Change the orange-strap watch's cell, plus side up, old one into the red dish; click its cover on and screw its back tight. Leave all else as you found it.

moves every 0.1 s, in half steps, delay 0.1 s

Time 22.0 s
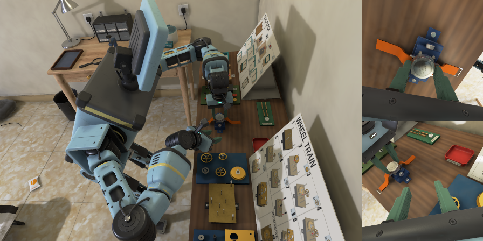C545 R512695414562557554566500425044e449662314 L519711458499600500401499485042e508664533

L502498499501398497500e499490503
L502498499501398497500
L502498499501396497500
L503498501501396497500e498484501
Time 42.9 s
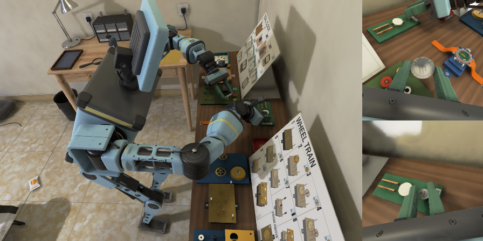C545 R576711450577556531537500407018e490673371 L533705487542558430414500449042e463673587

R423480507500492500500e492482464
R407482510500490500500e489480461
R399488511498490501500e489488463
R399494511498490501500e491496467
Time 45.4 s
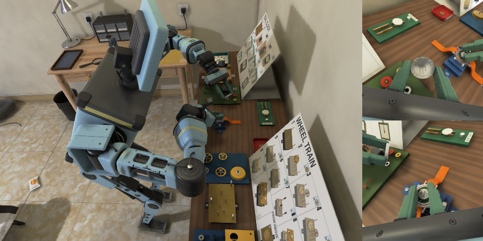C545 R523710457570556544554500416025e486673357 L532705487542558430414500449042e463673587

hold
R501502497500500500512
R501498497
R502494499
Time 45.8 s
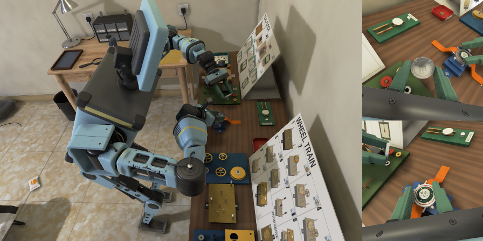C545 R523710457570556544554500416040e486673357 L532705487542558430414500449042e463673587

R501488502
R499486503
R498486501e501484502
R500490500
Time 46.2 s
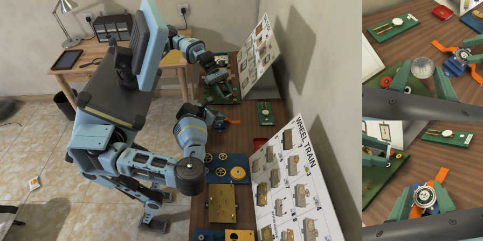C545 R523708457570556544554500416040e486672357 L533705487542558430414500449042e463673587

hold
hold
hold
R509498501
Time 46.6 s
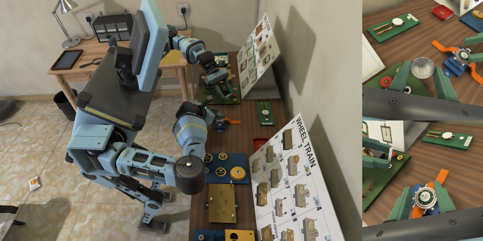C545 R523707457570556544554500416040e486670357 L533705487542558430414500449042e463673587

R522496502500502500504
R545496504500504500500
R565496506500504500500e505492517
R584496509501506502500e507490523
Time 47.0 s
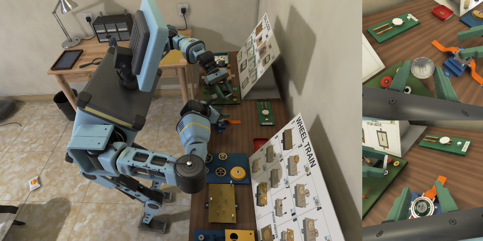C545 R530706457571556543552500414044e486670358 L532705487542558430414500449042e463673587

R593496510500506500500e509494529
R597500510500506500500e510500530
R599504510500506500500e511502537
R597508510500508500500e511504548
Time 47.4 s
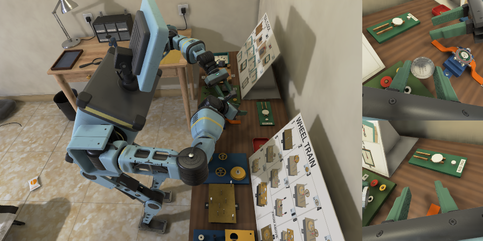C545 R551706459572557539548500412044e488669364 L533705487542558430414500449042e463673587

R594514509500508500500e509510550
R590518509500506500500e508512551
R580518506500506500500e508512553
R559510507e503508540
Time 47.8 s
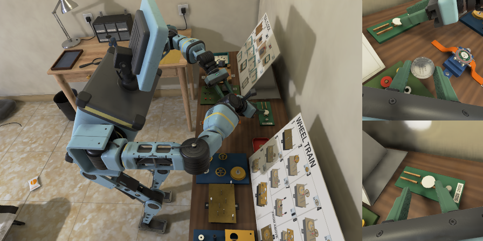C545 R571709460574557535543500410044e490671375 L533705487542558430414500449042e463673587

R536508505
R516502502
R504502500500502500500
hold
